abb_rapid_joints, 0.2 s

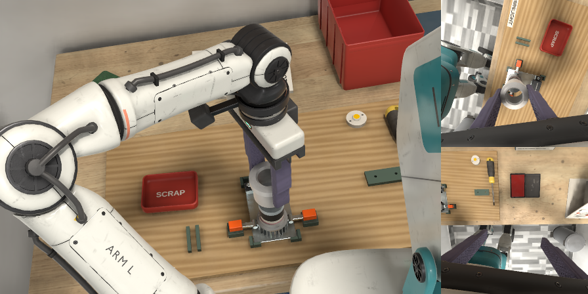R joints 135 40 -84 100 -47 115 -109, 326 -180 262, 0 0 -100, 0 -100 0, 128. L joints 162 36 -138 117 140 -77 172, 344 193 136, 0 0 -100, 85 53 0, 58. Torso joints 280. Camera -187 160 871, 63 12 -77, 5 -99 -11
T_ROB_R: MoveAbsJ [134.7,40.4,-84.4,99.6,-47.1,115.2,-108.9], vmax, fine, tool0;
T_ROB_R: g_MoveTo 128.0;
T_ROB_L: MoveAbsJ [161.7,36.3,-137.7,116.9,140.2,-77.3,172.1], vmax, fine, tool0;
T_ROB_L: g_MoveTo 57.9;
Set_torso [279.9];

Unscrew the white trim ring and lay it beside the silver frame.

T_ROB_R: MoveAbsJ [134.7,40.4,-84.4,99.6,-47.2,115.2,-109.0], vmax, fine, tool0;
T_ROB_L: MoveAbsJ [157.9,35.9,-132.9,114.6,139.0,-79.5,171.6], vmax, fine, tool0;
T_ROB_L: g_MoveTo 48.2;
